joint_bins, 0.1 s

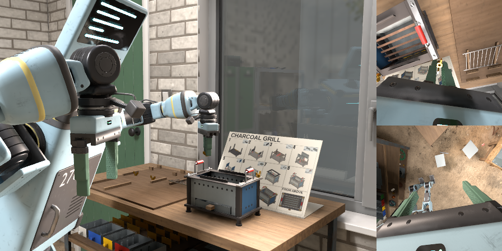R joints 148 75 -94 127 -64 108 -124, 330 -341 305, 1 0 -100, 0 -100 0, 110. L joints 123 86 -89 104 94 -102 49, 398 512 205, -1 -1 -100, -50 87 0, 13. Torso joints 443. Base. Camera 631 -975 482, -20 97 -11, 98 21 0

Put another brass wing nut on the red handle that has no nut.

129 128 129 128 129 129 128 255 137 127 113 128 128 135 129 0 127 128 128 128
